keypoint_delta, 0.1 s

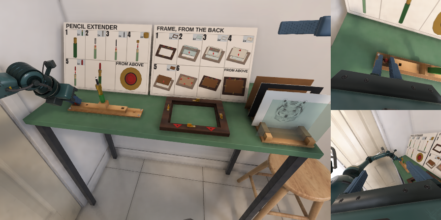R 207 45 261, -97 7 24, 25 18 95, 110. L -359 352 516, 8 79 60, 99 0 -13, 19. Base. Camera 388, 0 61 79, 100 0 0

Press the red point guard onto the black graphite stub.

R500500500 L500500500482500502519500498
